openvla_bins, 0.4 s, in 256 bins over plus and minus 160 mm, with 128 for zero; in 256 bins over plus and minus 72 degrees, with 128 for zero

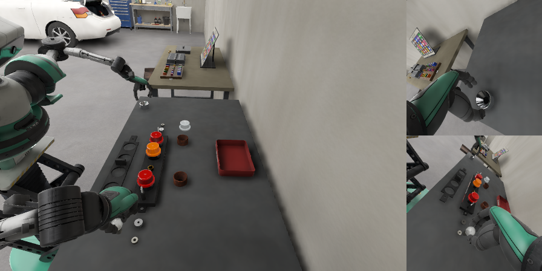R -202 204 478, -4 81 59, 13 -58 81, 15, tips 15 32 124, 23 64 126, 6 60 125, -10 43 55, -22 42 50. L -347 -224 1181, -5 81 58, -75 35 -56, 63, tips 15 -8 124, 24 -86 125, 6 -86 125, -10 -40 66, -22 -40 59. Base. Camera 596, 5 -81 -58

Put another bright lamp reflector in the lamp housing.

128 128 128 128 128 128 0 128 128 128 128 128 128 128 128 128 128 128 128 128 128 128 126 145 140 128 128 128 166 128 128 128 128 128 128 128 128 128 128 128 128 128 128 128 128 128 128
